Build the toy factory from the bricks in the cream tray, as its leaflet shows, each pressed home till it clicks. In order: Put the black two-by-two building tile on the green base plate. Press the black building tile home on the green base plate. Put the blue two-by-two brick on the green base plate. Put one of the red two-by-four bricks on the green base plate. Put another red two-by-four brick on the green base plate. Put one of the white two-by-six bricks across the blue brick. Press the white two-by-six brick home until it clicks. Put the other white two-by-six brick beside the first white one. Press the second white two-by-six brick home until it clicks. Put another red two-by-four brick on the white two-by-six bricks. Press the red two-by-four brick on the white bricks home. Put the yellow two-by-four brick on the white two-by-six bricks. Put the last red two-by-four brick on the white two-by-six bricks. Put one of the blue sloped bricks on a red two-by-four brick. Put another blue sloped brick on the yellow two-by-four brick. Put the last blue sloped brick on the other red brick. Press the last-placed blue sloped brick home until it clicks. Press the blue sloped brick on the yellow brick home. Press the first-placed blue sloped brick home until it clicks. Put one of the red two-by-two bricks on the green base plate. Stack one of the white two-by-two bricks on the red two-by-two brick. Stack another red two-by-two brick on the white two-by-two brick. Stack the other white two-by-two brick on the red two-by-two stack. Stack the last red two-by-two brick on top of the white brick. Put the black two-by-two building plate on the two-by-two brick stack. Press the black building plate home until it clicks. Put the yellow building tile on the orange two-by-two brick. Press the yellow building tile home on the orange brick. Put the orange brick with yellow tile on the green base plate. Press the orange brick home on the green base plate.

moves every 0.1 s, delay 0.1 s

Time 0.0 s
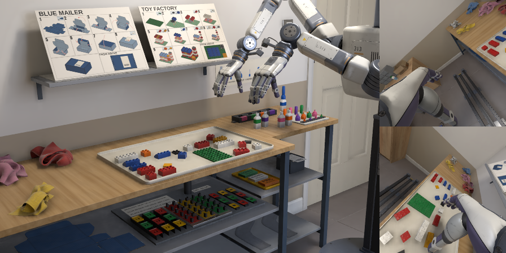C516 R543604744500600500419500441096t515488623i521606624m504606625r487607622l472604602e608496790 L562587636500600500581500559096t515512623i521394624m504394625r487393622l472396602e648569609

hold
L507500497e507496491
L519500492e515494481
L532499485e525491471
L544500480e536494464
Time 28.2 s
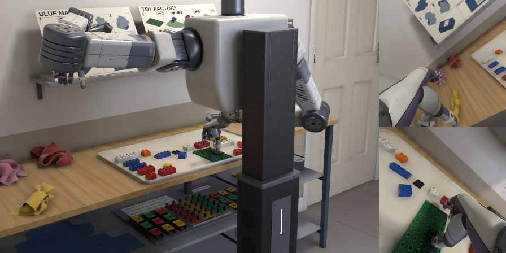C516 R520657725493599509443488581051t513501624i515592625m506544574r490540566l479538559e615613671 L407568622500600500559500419096t515512623i521394624m504394625r487393622l472396602e428530521

R503507500
R502499500t503502501e505499495
R501493500
R500492500
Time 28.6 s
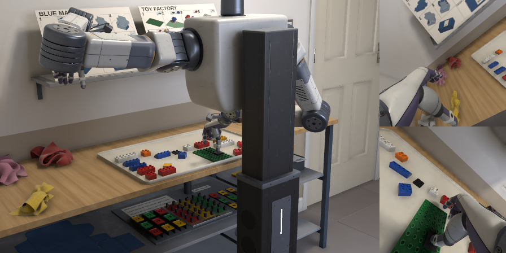C516 R520656725493599510443488581049t516504625i515592625m506544574r490540566l479538559e616613671 L407568623500600500559500419096t515512623i521394624m504394625r487393622l472396602e427530521

Rt499499499
hold
hold
R500501499
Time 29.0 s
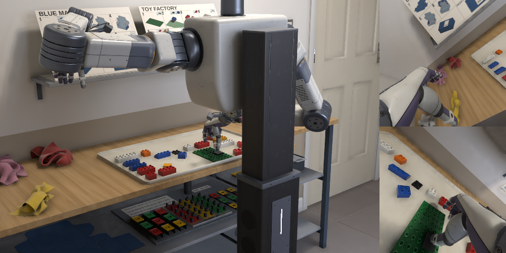C516 R520655725492599512443486581049t515503624i515592625m506544574r490540566l479538559e616612670 L407568623500600500559500419096t515512623i521394624m504394625r487393622l472396602e427530521

R501503498t500499500
R501504498
R500505500
R499504502
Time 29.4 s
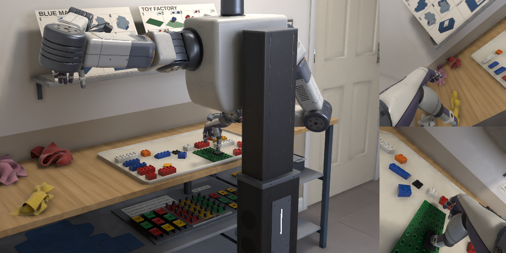C516 R521656724492599512444486581050t515502624i515592625m506544574r490540566l479538559e617613669 L407568623500600500559500419096t515512623i521394624m504394625r487393622l472396602e427530521

R499502503
R499501501
hold
R500501498
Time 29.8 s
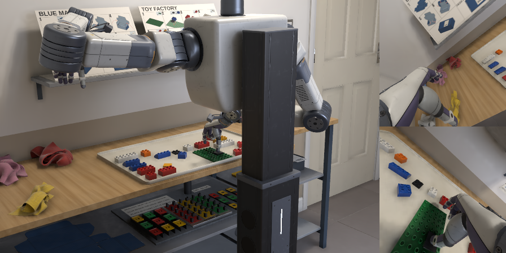C516 R520657725492599512444486581051t515502624i515592625m506544574r490540566l479538559e616613669 L407568623500600500559500419096t515512623i521394624m504394625r487393622l472396602e427530521

R501501498
R502501499
R502501501
R501501502
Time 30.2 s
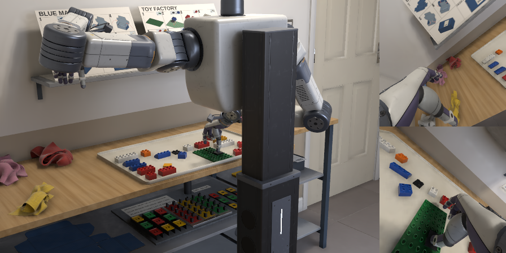C516 R521657724492599512443486581050t515502624i515592625m506544574r490540566l479538559e617613669 L407568623500600500559500419096t515512623i521394624m504394625r487393622l472396602e427530521

R500501502
hold
R499502500
R499506500
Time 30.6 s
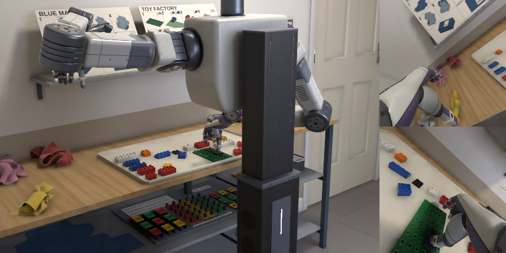C516 R521657725492599512444486581051t516501624i515592625m506544574r490540566l479538559e616613669 L407568623500600500559500419096t515512623i521394624m504394625r487393622l472396602e427530521

R499510500t499502501
R500513500
R501516499
R501517500
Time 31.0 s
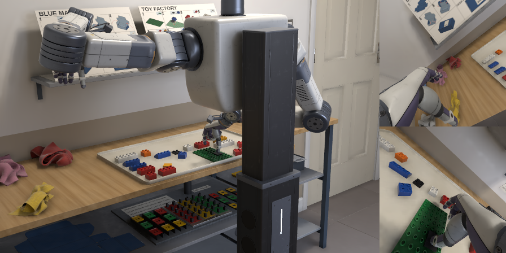C516 R520658725492599511443486581052t514501624i515592625m506544574r490540566l479538559e616613670 L407568623500600500559500419096t515512623i521394624m504394625r487393622l472396602e427530521

Rt501503500
R502517500
R502516500t502504501
R502510500
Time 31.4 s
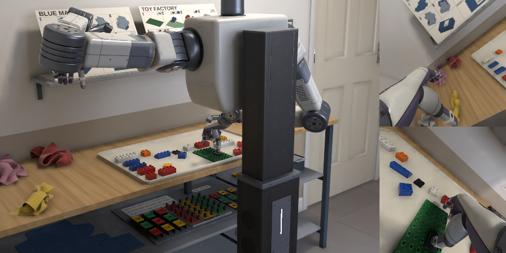C516 R520658725493599510443488581052t513501624i515592625m506544574r490540566l479538559e615613670 L407568623500600500559500419096t515512623i521394624m504394625r487393622l472396602e427530521

R502503500t503504501
R502496500
R501489500
R499489500t501500500
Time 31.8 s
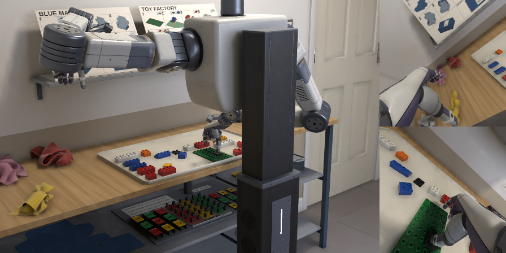C516 R521657725493599510443487581048t516504625i515592625m506544574r490540566l479538559e616613670 L407568623500600500559500419096t515512623i521394624m504394625r487393622l472396602e427530521

Rt499498500
hold
hold
hold
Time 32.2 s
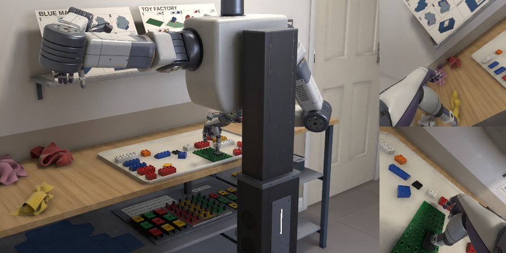C516 R520655725492599512444486581050t515503625i515592625m506544574r490540566l479538559e616613669 L407568623500600500559500419096t515512623i521394624m504394625r487393622l472396602e427530521

Rt500498500i501502501m500500505
Rt500494500i504507501m499505523
Rt500489499i506509500m499528544
Rt500488498i507510498m500551542
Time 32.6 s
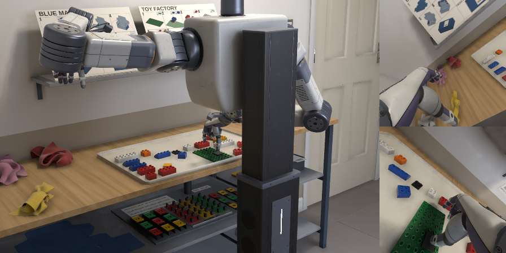C516 R520655725492599512444486581058t515498625i518597626m505545590r490540566l479538559e616613669 L407568623500600500559500419096t515512623i521394624m504394625r487393622l472396602e427530521

Ri505507498m501554525
Rm501533506
Rt500498500m501516501
Rm501506500
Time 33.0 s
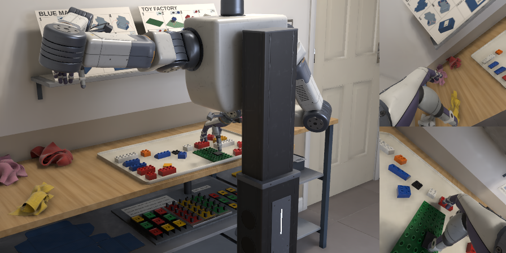C516 R520655725492599512444486581096t515488623i524605624m506602625r490540566l479538559e616613669 L407568623500600500559500419096t515512623i521394624m504394625r487393622l472396602e427530521

R499500500t500508501i500494501m500494500
R491497497499495499500t500516501i500484501m500489499
R480495492498488498500t500515501i500485501m500489500
R469496489497479497500t500512500i500488500m500488500
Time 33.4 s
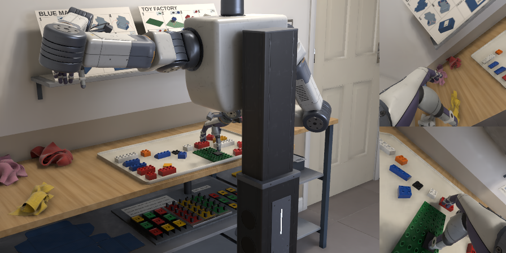C516 R518654724492599511439487578081t515499624i524594625m506596625r490540566l479538559e615613673 L407568623500600500559500419096t515512623i521394624m504394625r487393622l472396602e427530521

R461499486496472496500t500512500i500488500m500488500
R458499486496470496500t500506500i500495500m500488500
R459499485497470496500t500505500i500495500m500495500
R463500486498473496500t500501500i500499500m500501500
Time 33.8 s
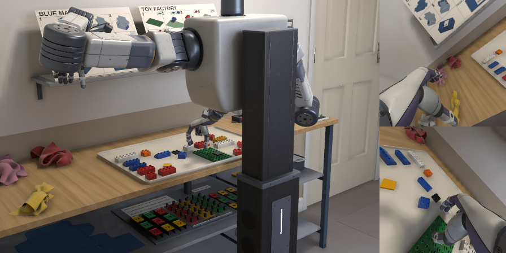C516 R502653718495600503413494549056t515511624i524582625m506582625r490540566l479538559e605610689 L407568623500600500559500419096t515512623i521394624m504394625r487393622l472396602e427530521

R468501488498478497500t500505500i500496500m500499500r500500499l500501499
R476503491498485498500t500501500i500499500r499500500l500501500
R485505494499491499500t500505500i500497500m500495500r500500499
R493503497t500499500i500501500m500498500r500500501
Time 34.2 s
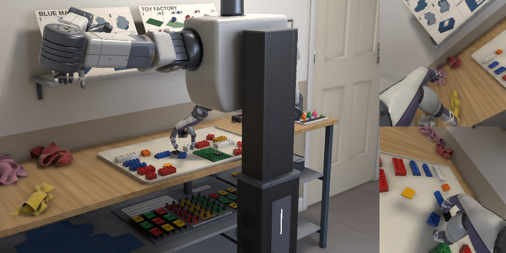C516 R490654713500600500403500523051t515514624i524579625m506581625r490540566l478539559e594609696 L407568623500600500559500419096t515512623i521394624m504394625r487393622l472396602e427530521

R498501499500499500500t500499500i500501500
Ri500501500
hold
R500501500t500505500i500495500m500495500
R501508501
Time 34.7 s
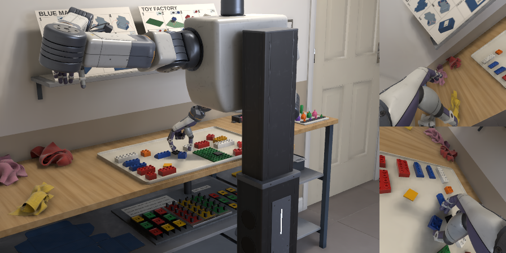C516 R489655713500600500402500521051t515514624i524580625m506579625r490540567l478539559e594609697 L407568623500600500559500419096t515512623i521394624m504394625r487393622l472396602e427530521

R501516502t500505500i500495500m500495500
R501516501t500504500i500495500m500495500
R500510500t500504500i500495500m500495500
Rt500504500i500495500m500495500r500500499
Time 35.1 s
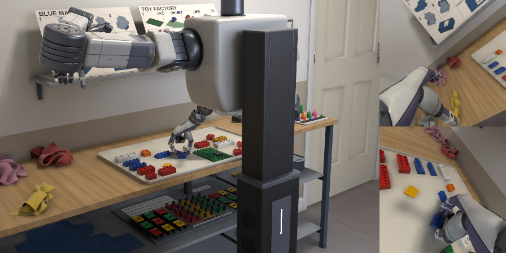C516 R489660713500600500402500521037t515520624i524573625m506572625r490540567l478539559e594610695 L407568623500600500559500419096t515512623i521394624m504394625r487393622l472396602e427530521

Rt500504500i500495500m500495500
Rt500504500i500495500m500495500
Rt500505500i500495500m500495500
Rt500505499i500498499m500498499
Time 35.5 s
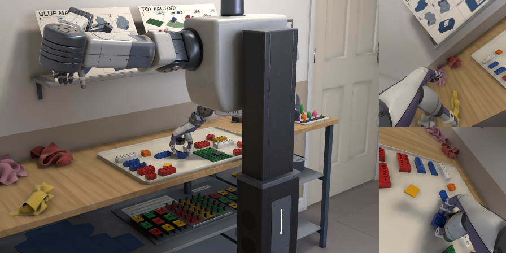C516 R489661713500600500402500521029t515523625i524567626m506567626r490540566l478539559e594610695 L407568623500600500559500419096t515512623i521394624m504394625r487393622l472396602e427530521

Rt501519495i499492497m500492496r500500498l501500498
Rt503531489i498486495m499486493r500500497
Rt504535487i498483495m499484493r500500497l501500497
Rt504534486i497482494m499483493r500500497
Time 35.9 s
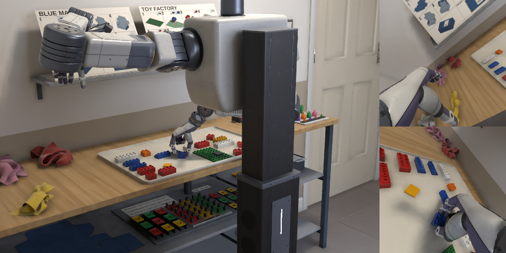C516 R489661713500600500402500521026t515526624i524566625m506566625r490540563l479540557e594610695 L407568623500600500559500419096t515512623i521394624m504394625r487393622l472396602e427530521

R501498500r500500497l500500498
R506490500500504500500t503534487r500500497l500500498
R514483499500509500500r500500497l500500498
R526485498500519500500
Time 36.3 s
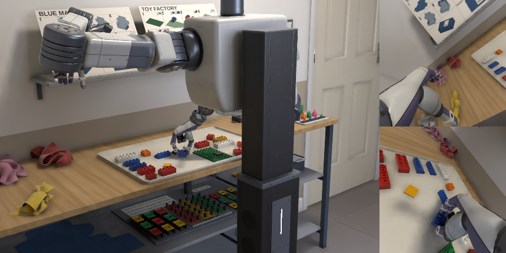C516 R492657713500600500404500527025t515526624i523566625m506566625r490540560l479540554e597610694 L407568623500600500559500419096t515512623i521394624m504394625r487393622l472396602e427530521

R538490497500527500500r500501498l500501498
R543495497500531500500
R542498497500532500500
R537502498500528499500r500501498l500501498e522503469
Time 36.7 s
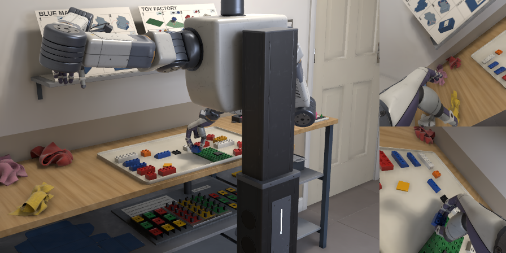C516 R508654712499600500424499565025t515526624i523566625m506566625r490541558l478541552e609612681 L408568623500600500559500419096t515512623i521394624m504394625r487393622l472396602e427530521

R532504498500523499500e518501474
R523507499500515499500
R513509499500508500500r499502499
R506506500500504500500
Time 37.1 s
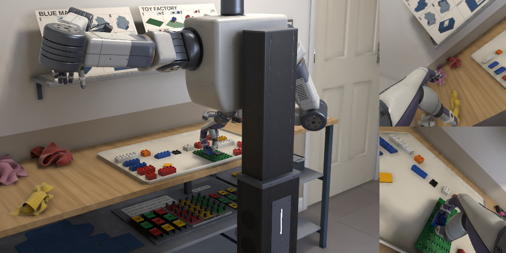C516 R519656711499600500441500581025t515526624i523566625m506566625r490542556l478541551e615613672 L407568623500600500559500419096t515512623i521394624m504394625r487393622l472396602e428530521

R502503500
hold
hold
R501501500502497499500
R502502501503494499500
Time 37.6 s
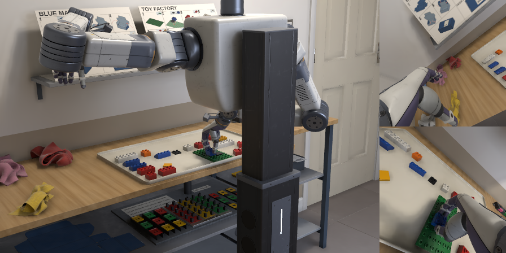C516 R519657711500600500442500582025t515526624i523566625m506566625r490543556l478542551e615612671 L407568623500600500559500419096t515512623i521394624m504394625r487393622l472396602e427530521

R502503501
R501503500
R501502500
R502501500
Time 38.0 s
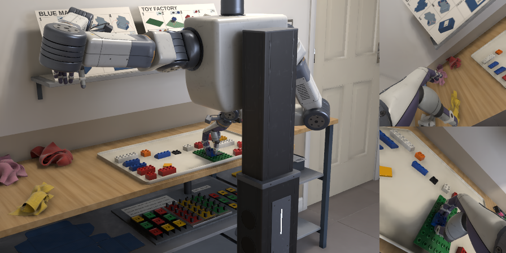C516 R520658711500600502439498579025t515526624i523566625m506566625r490543556l478542551e617612672 L407568623500600500559500419096t515512623i521394624m504394625r487393622l472396602e427530521

hold
R501501501
R500501502
hold
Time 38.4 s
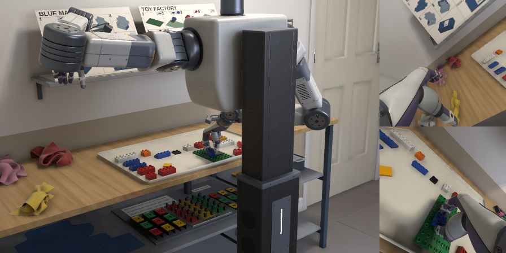C516 R520658712500600502439498579025t515526624i523566625m506566625r490543556l478542551e617611672 L407568623500600500559500419096t515512623i521394624m504394625r487393622l472396602e427530521

R499501501t502534486
hold
R499502500
R500503500
R500506500
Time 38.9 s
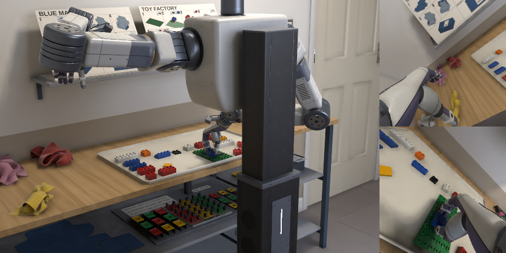C516 R520658712500600502439498579025t515526624i523566625m506566625r490543556l478542551e616612672 L407568623500600500559500419096t515512623i521394624m504394625r487393622l472396602e427530521

R500510500
R500511500
R500510500
hold
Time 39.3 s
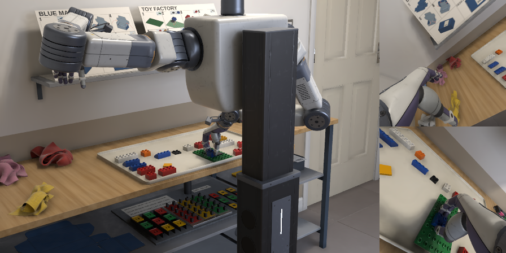C516 R520659712500600503439498579025t515525624i523566625m506565625r490543556l478542551e616612672 L408568623500600500559500419096t515512623i521394624m504394625r487393622l472396602e427530521

hold
R500505500
R501502500
R500502500
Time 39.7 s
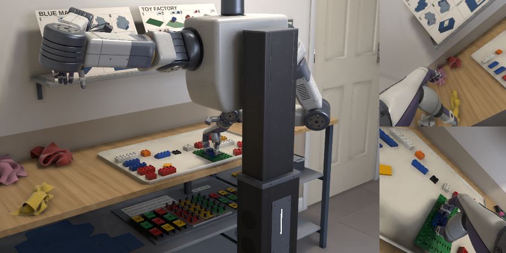C516 R520659712500600502439498579025t515525624i523566625m506565625r490543556l478542551e616612672 L407568623500600500559500419096t515512623i521394624m504394625r487393622l472396602e427530521

R500502500
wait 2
R500501500t502526491i499487496m500488495
Rt501509498i500496499m500496499
R500500500t500499500i500501500m500501500
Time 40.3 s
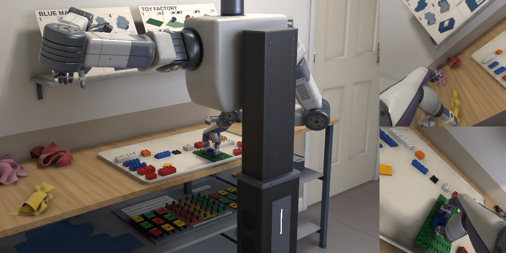C516 R520659712500600502439498579026t515525624i523566625m506566625r490543556l478542551e616612672 L407568623500600500559500419096t515512623i521394624m504394625r487393622l472396602e427530521

R501498500500499500500t500497500i500503500m500503500
R503490500500496500500t500496500i499505500m500505500
R507481502500492500500t500484500i500518500m500517500r500498504l500499504
R516481505500483500500t500475500i500527500m500527500r500499504l500499503
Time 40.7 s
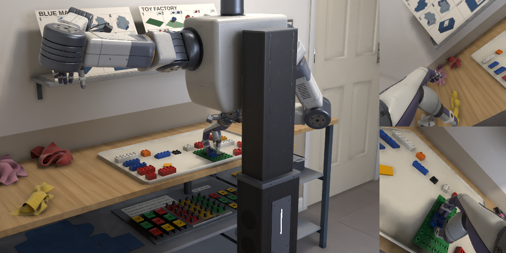C516 R522655712501600502434499575041t515518624i523575625m506574625r490542557l478541552e619609675 L407568623500600500559500419096t515512623i521394624m504394625r487393622l472396602e427530521

R524485507500473500500i501521500r500498507l501498505
R528491507499469500500t500489500l500500503
R529495508498467500500r500500504l500500503
R529498508498467500500r500500502
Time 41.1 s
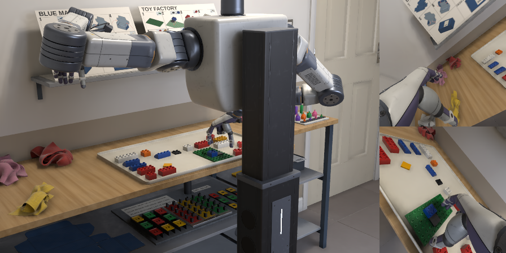C516 R533651715500600502409499541083t515497624i523595625m506596625r490540563l478540557e635585691 L408568623500600500559500419096t515512623i521394624m504394625r487393622l472396602e427530521

R528499508499468500500r500500502l501500502
R527500508499471500500
R526501509499475500500r500500501
R524503508499477500500r500500501l500499501
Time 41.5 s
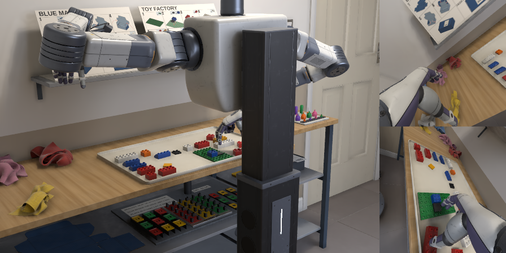C516 R544651718500600501400500499083t515497624i524595625m506596625r490540565l479540558e638564702 L407568623500600500559500419096t515512623i521394624m504394625r487393622l472396602e427530521

R521506506499479500500
R516509504499484500500
R509510502499490500500
R503508500500495500500
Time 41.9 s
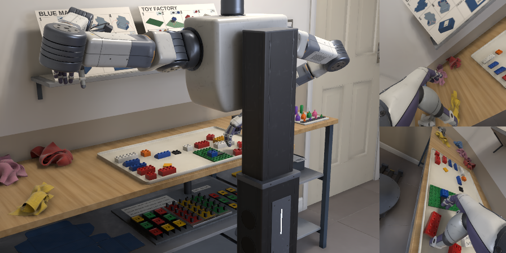C516 R551654720500600500403500476083t515497624i524595625m506596625r490540566l478539559e638563702 L407568623500600500559500419096t515512623i521394624m504394625r487393622l472396602e427530521

R501504500
hold
hold
hold
R499510500t500505500i500495500m500495500
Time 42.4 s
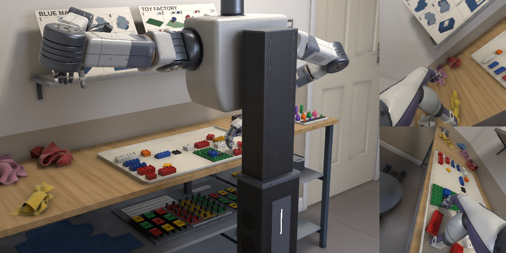C516 R551655720500600500403500475083t515497624i524595625m506596625r490540566l478539559e638564702 L407568623500600500559500419096t515512623i521394624m504394625r487393622l472396602e427530521

R499518499500499500500
R499516499t500505500i500495500m500495500
R500508500t500504500i500495500m501495500
R500504500t500505500i500495500m501495500
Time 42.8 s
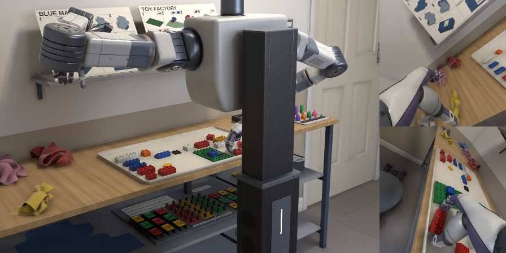C516 R551661720500600500403500474071t515503624i523589625m506589625r490540566l478539559e636569702 L407568623500600500559500419096t515512623i521394624m504394625r487393622l472396602e427530521

R500501500i500495500m500495500
Rt500504500i500495500m500495500
Rt500504500i500495500m500495500
Rt499500500i500495500m500495500
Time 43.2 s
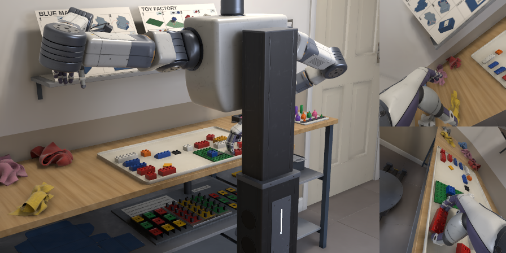C516 R551661720500600500403500474061t515507624i523583625m506584625r490540566l478539559e636569701 L407568623500600500559500419096t515512623i521394624m504394625r487393622l472396602e427530521

Rt500507500i500497500m500497500l501500500
R500499500t501524497i499490499m500491498r500500497l501500498
R500496500t503540492i499484498m499484496
R499487499500499500500t503543490i499480497m499481495r500500497l501500497
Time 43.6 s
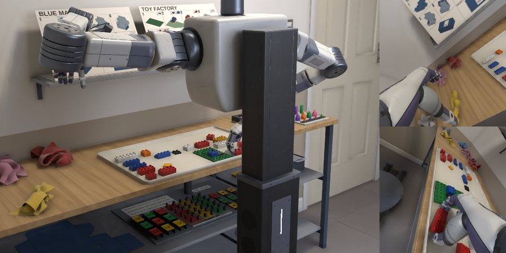C516 R551660720500600500403500474058t515509624i523582625m506582625r490540564l479539558e637568702 L407568623500600500559500419096t515512623i521394624m504394625r487393622l472396602e427530521

R495478497500497500500t503543489i498477496m499478494r500500497
R483473490500492500500r500500497l501501498
R470473482500486500500r500500497l500500498
R461485476499482500500r500500497l500500498e479525510
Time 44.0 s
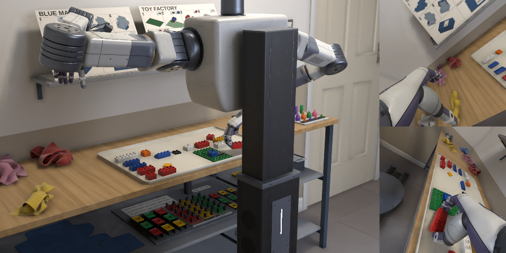C516 R544650716500600501407500463057t515510624i523582625m506582625r490540561l479540555e635567703 L408568623500600500559500419096t515512623i521394624m504394625r487393622l472396602e427530521

R459499474499482500500
R466511479500485500500t504543488r500501497l500501498
R476519485500489500500
R488519492
